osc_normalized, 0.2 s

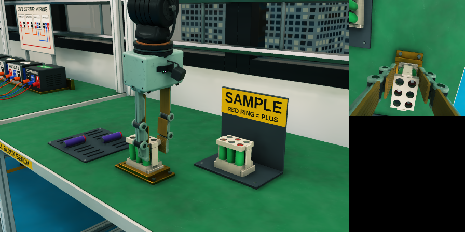R 333 -672 881, 9 -3 -100, 1 100 -3, 50. Camera -346 -86 1231, 69 -67 -29, -70 -71 -2

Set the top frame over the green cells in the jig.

[-0.001, 0.000, -0.019, 0.000, 0.000, 0.000, 0.50]
